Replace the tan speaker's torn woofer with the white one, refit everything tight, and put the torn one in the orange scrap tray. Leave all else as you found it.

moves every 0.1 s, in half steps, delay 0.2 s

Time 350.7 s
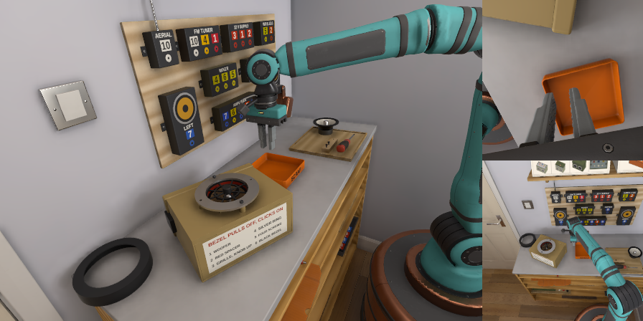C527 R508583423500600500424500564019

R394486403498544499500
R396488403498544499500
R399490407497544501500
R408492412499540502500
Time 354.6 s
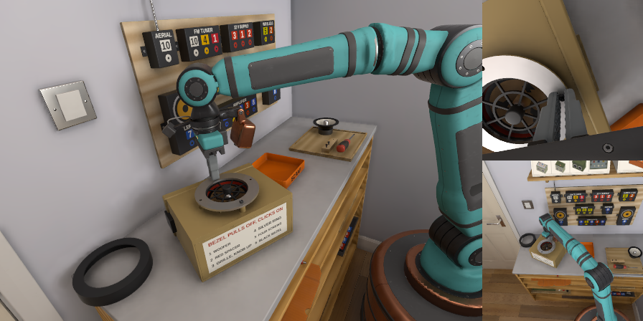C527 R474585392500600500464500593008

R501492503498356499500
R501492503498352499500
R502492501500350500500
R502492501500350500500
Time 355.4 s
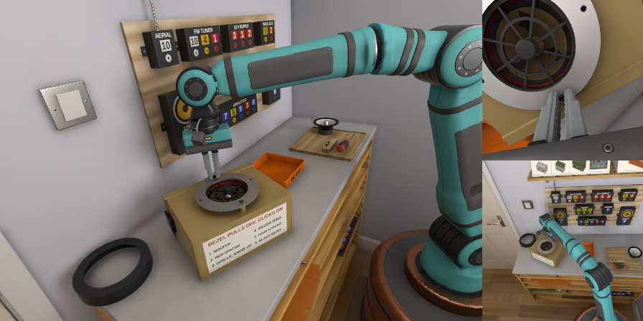C527 R474585392500600500404500471008

R502492501498350499500
R502492501498350499500
R502492501500350500500
R503492499500350500500
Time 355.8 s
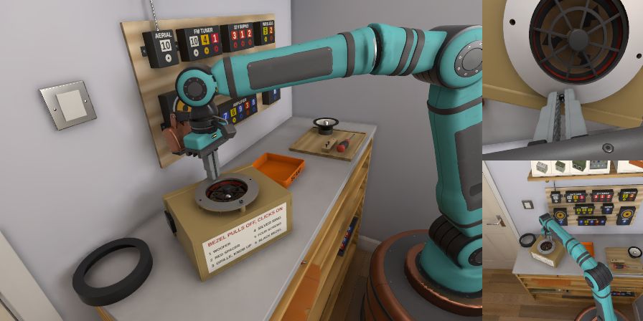C527 R474585392500600500457500410008

R503492499500348500500
R503492499498348499500
R504492500498348499500
R504492500498350499500
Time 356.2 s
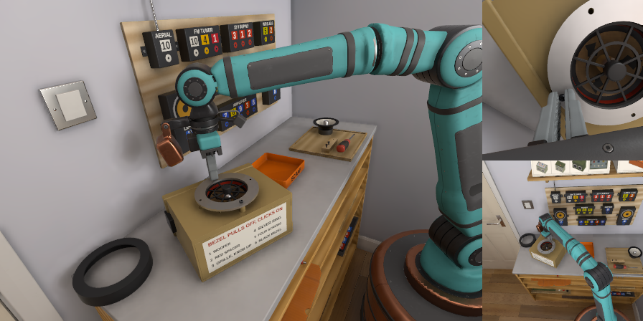C527 R474585392500600501537500407008

R504492500500350500500
R504492500500350500500
R504492500500350500500
R504492501500350500500
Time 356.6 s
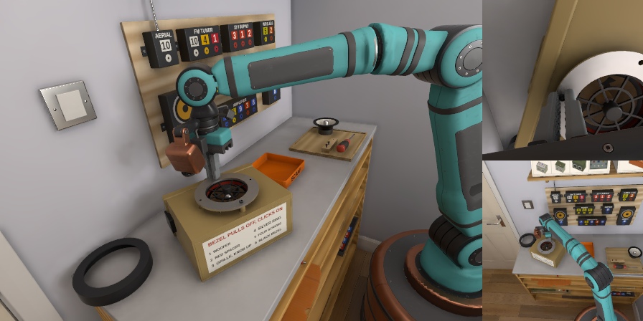C527 R474585392500600500594500465008

R504492501501350498500
R504492501501350498500
R504492501500350500500
R504492501500350500500
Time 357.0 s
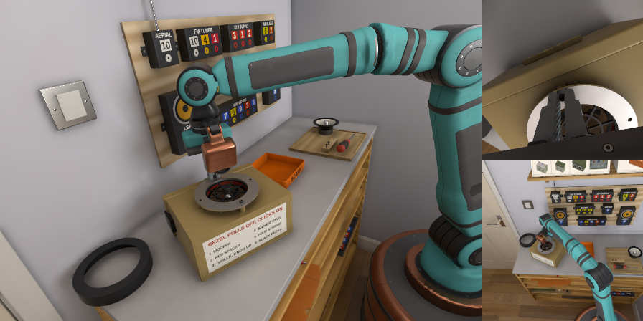C527 R474585392500600500589500545008

R504492501500382500500
R504492501500426500500
hold
hold
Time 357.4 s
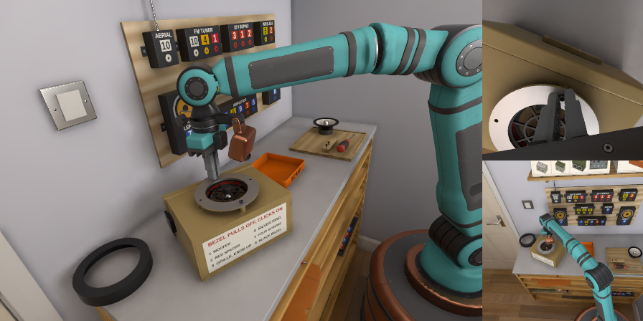C527 R474585392500600500535500594008

hold
hold
R504494501500500500510
R504496501500500500508
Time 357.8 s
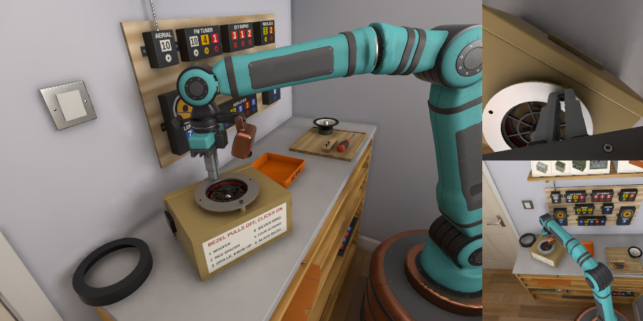C527 R474585392500600500526500597008

hold
R500502500500508500500
R500502500500544500500
R503500499500586500500
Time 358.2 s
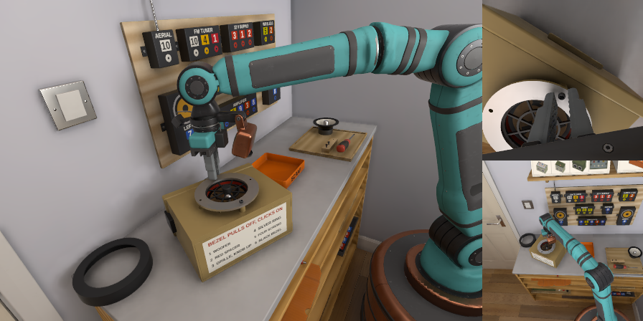C527 R474585392500600500526500597016

R503498499500618500500
R503496499500634500500
R502496501500640500500
R502496501500642500500
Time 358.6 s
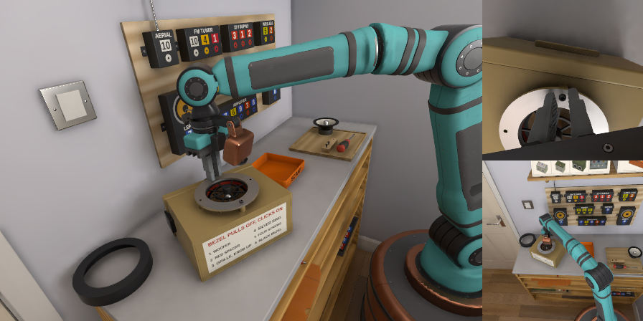C527 R474585391500600500572500569016

R502498501500642500500
R502498501500636500485
R502498501500600500500
hold
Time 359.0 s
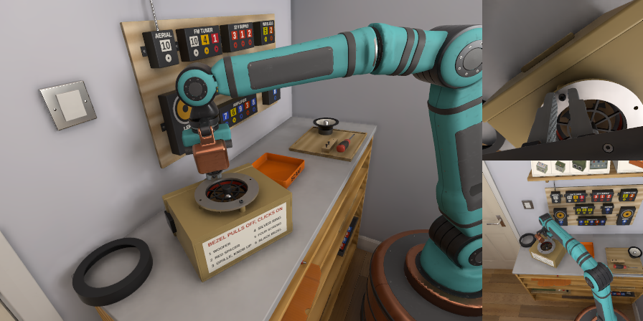C527 R474585391500600500600500499008

hold
R504496501499500502500
R504494501499460502500
R504492501500416500500
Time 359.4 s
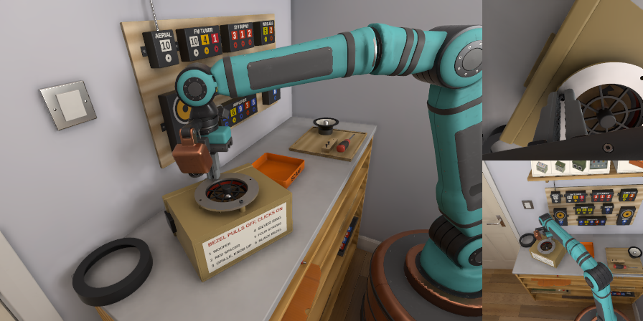C527 R474585391500600500597500475007

R504492501500384500500
R504492501500368500500
R504492501500364500500
R504492501500368500500
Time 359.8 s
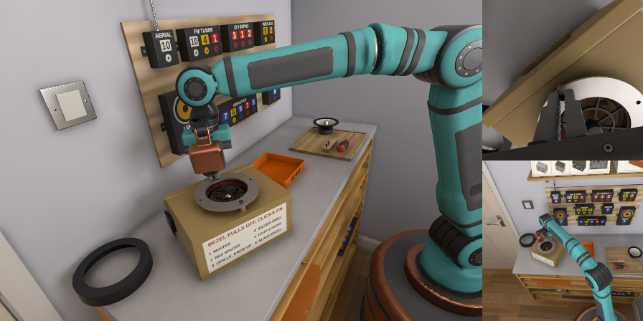C527 R474585391500600500598500518007

R504496501500402500500
R502498501
hold
hold
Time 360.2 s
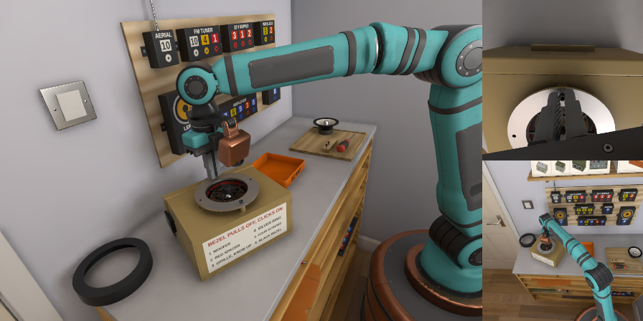C527 R474584392500600500567500574007

hold
hold
R504484501
R504470501
R504456501
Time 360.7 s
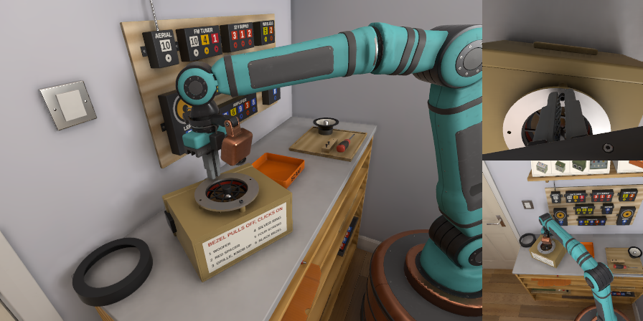C527 R474584392500600500563500578007

R504448501
R509448506500504500500
R516454513500512500500
R533466530500530500500
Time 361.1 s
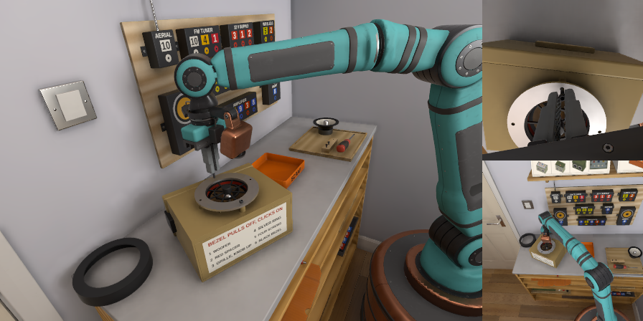C527 R474579392500600500563500578007

R554478549500548500500
R575490570500568500500
R593498586500584500500
R605504595500594500500
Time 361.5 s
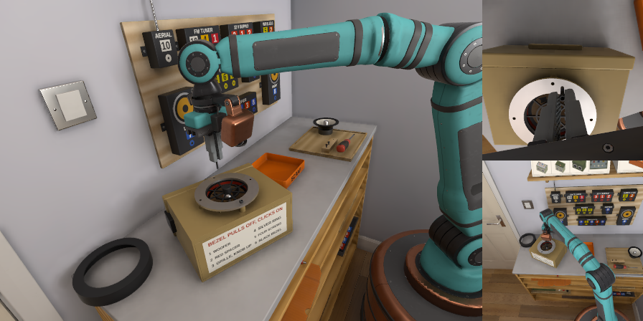C527 R479573397500600500575500566007

R611506601500600500500
R612512602500602500500
R612516602500602500500
R612520602502602501500
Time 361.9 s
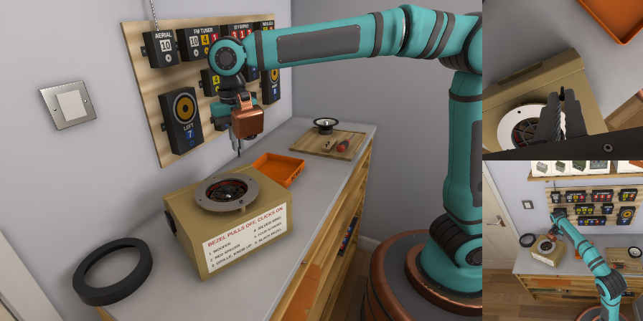C527 R493574410500600500596500527007

R611524601502602501500
R611526600502602501500
R611526600500600500500
R611526600501600498500
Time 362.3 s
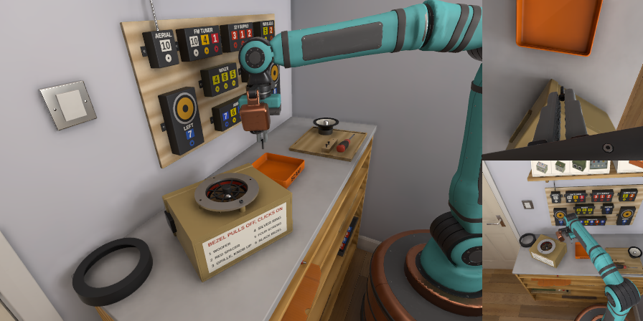C527 R510577426500600500596500471007

R611528601501600498500
R611528601501602498500
R611528601502602501500
R611528600502600501500
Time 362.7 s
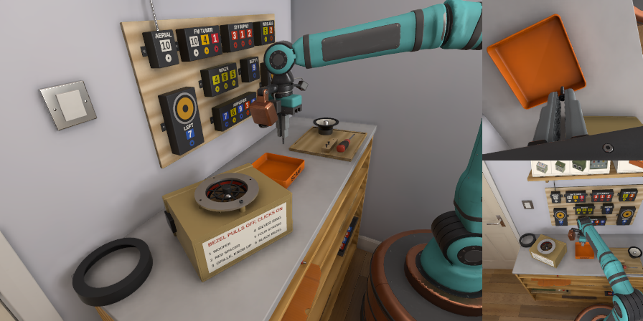C527 R528582442500600499566499425007

R609526599503600499500
R609528601501600498500
R609528601501600498500
R611528601501600498500
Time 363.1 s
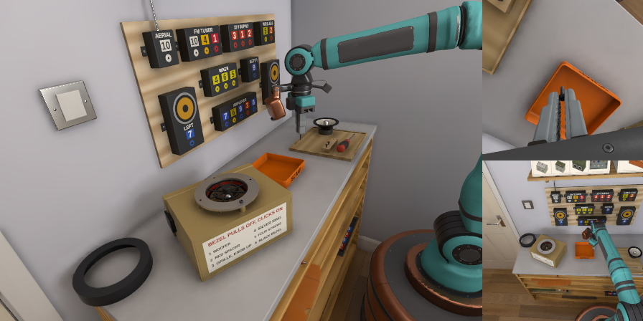C527 R545587458500600499516499401007

R611528600503600499500
R609526599503600499500
R608528598503598499500
R598530590501590498500
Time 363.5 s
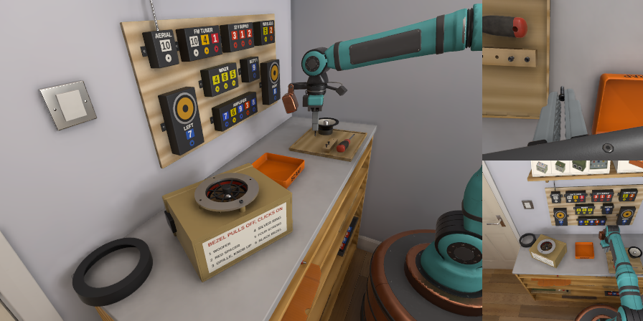C527 R564592476500600499455499411007

R584534576501578498500
R560538556503556499500
R538538534503534499500
R521530519
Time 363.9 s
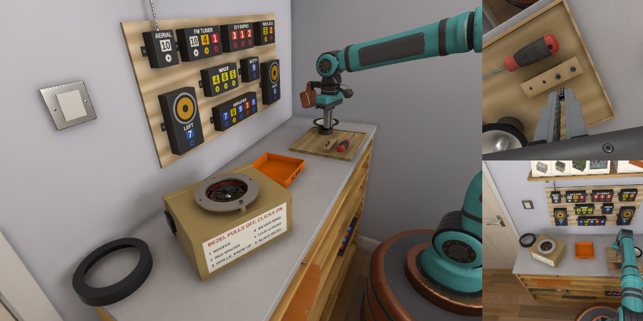C527 R577597489499600499421499439007

R508516507501506498500
hold
hold
hold
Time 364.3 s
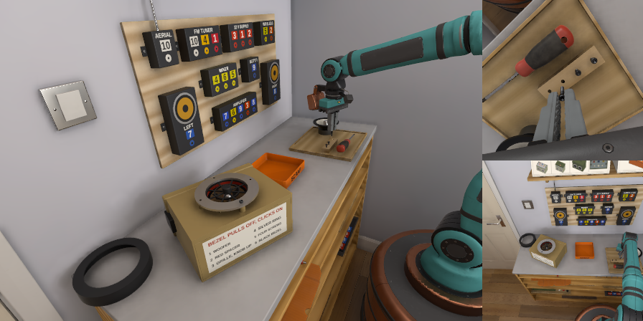C527 R582602493500600500413500451007

hold
hold
hold
R500500496
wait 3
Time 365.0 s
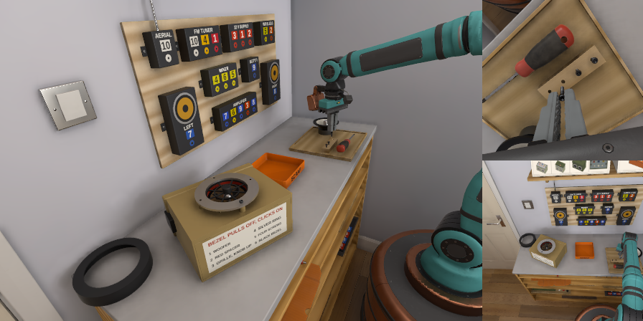C527 R582603493500600500413500451007

R501508498
R500518500
R500526500
R500526500
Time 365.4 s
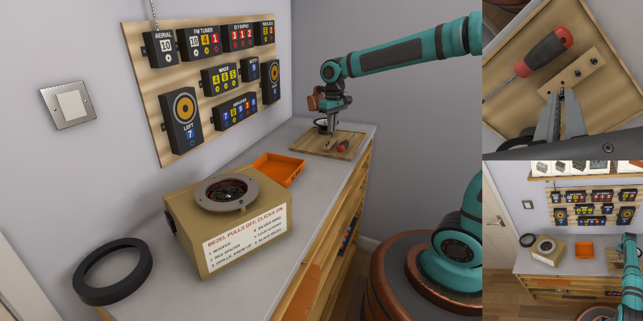C527 R582603493500600500413500451007

R501522498
R501518498
R501512498
hold
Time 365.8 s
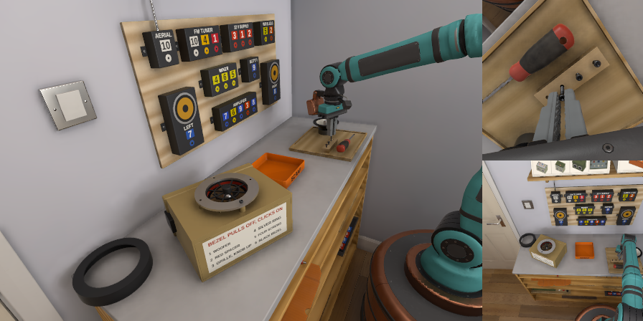C527 R582608493500600500413500451007

hold
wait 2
R501504498
R501510498
R503516499
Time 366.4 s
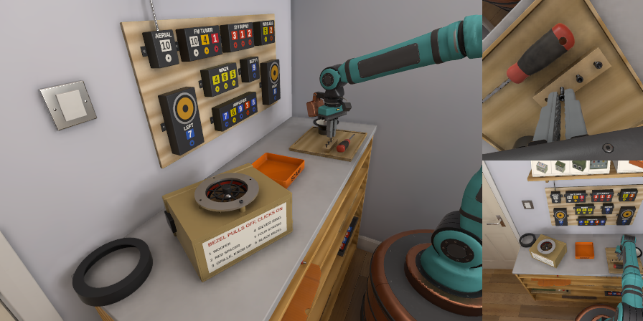C527 R582609493500600500413500451007

R503516499
R503512499
hold
hold
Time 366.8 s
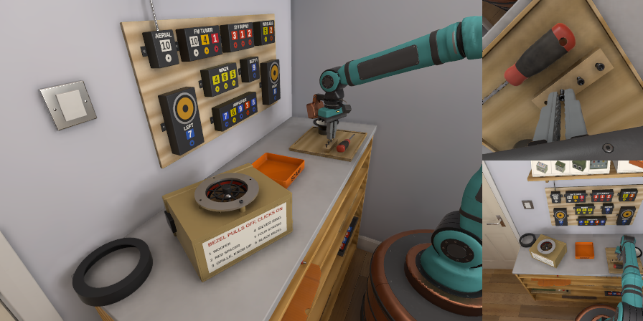C527 R582611493500600500413500451007

hold
hold
R501498498500502500511
hold
hold
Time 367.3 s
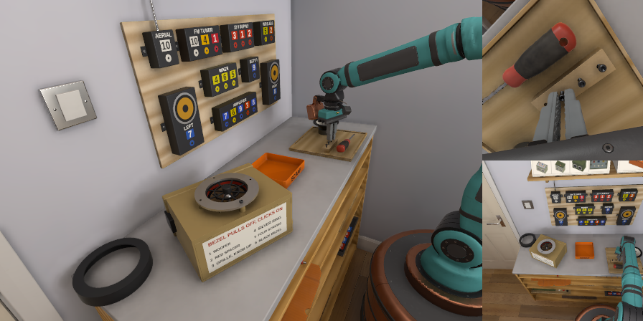C527 R582612493500600500413500451007

hold
hold
hold
hold
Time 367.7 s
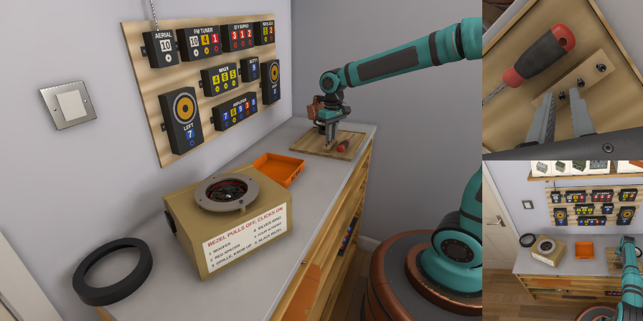C527 R582612493500600500412500452018

hold
hold
hold
hold
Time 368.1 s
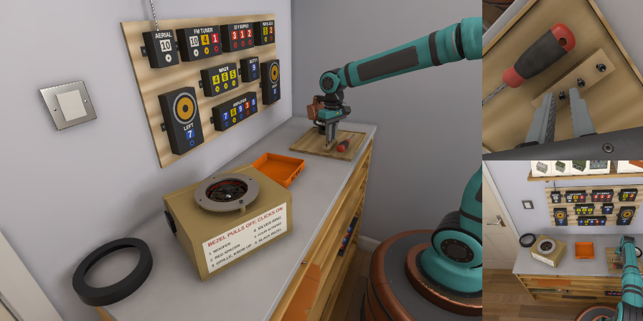C527 R582612493500600500412500452018

hold
hold
R501482498
R499466497
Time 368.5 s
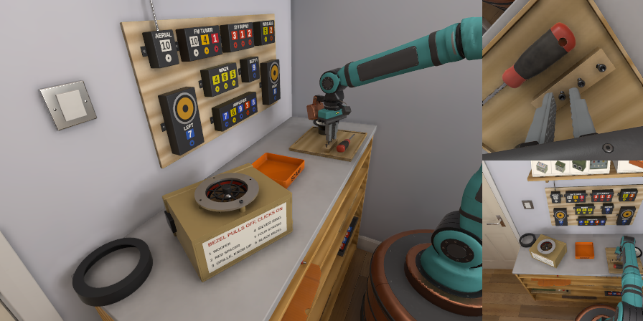C527 R582612493500600500412500452018

R491454486502504501500
R480450469502510501500
R461454440500520500500
R443458415500528500500
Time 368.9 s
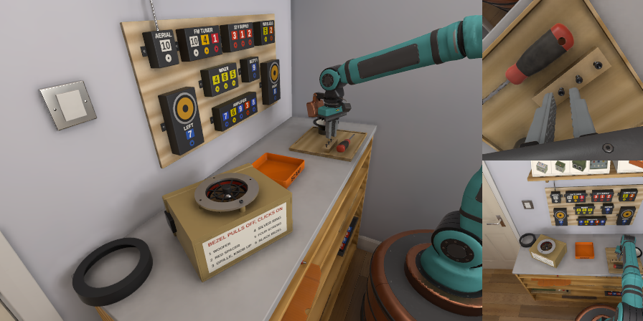C527 R581609493500600500412500452018

R428464394500534500500
R421466383499538502500
R419466378499540502500
R419468378499540502500
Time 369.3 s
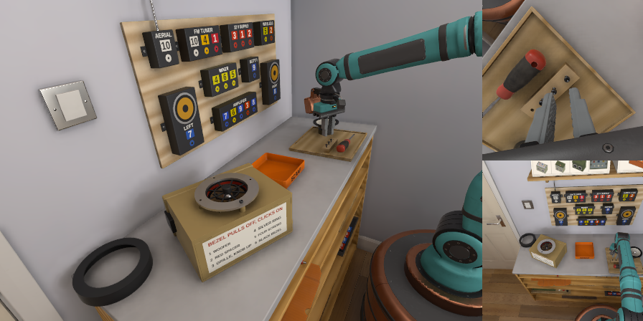C527 R572601479501600501406501466018

R417468377499542502500
R417468377497542501500
R417468377497542501500
R417468377498540499500
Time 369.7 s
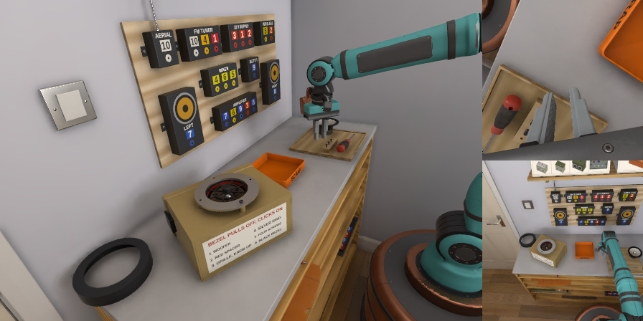C527 R561597463500600501401500485018

R415470376498540499500
R415468376499540502500
R417468377499542502500
R417468377499542502500
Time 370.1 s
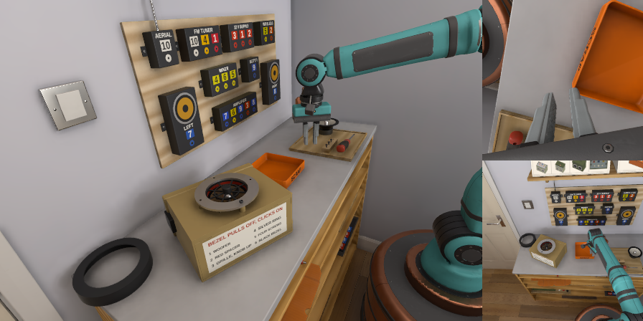C527 R547592444500600501400500508018

R417470377497542501500
R415470376497540501500
R415470376497540501500
R415470376498540499500
